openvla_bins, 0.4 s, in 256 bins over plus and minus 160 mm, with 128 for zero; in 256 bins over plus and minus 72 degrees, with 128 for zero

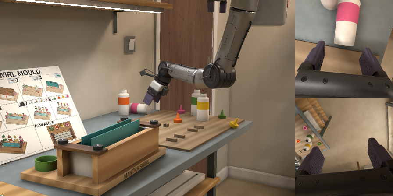R 380 -481 2144, 0 99 16, 73 -11 68, 94. L 20 10 1872, -44 81 38, 49 -14 86, 74. Base. Camera 388, 0 -99 -16

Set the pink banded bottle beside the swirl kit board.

128 128 128 128 128 128 255 123 128 130 128 128 128 202 128 128 128
